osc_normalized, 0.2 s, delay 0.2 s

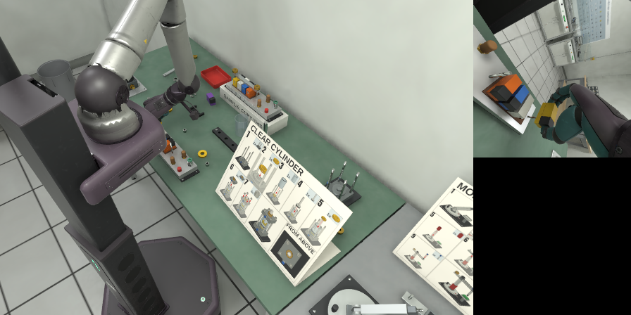R 327 217 111, 13 54 -83, -97 25 2, 45, tips 15 15 124, 24 75 125, 6 75 125, -10 42 56, -22 41 51. Base. Camera -258 -630 1009, 52 40 -75, 61 -79 0

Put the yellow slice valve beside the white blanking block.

[-0.003, -0.001, -0.017, 0.002, 0.004, 0.002, 0.38, 0.000, 0.000, 0.000, 0.000, 0.000, 0.000, 0.000, 0.000, 0.000, 0.000, 0.000, 0.000, 0.000, 0.000, 0.000, 0.000, 0.000, 0.000]
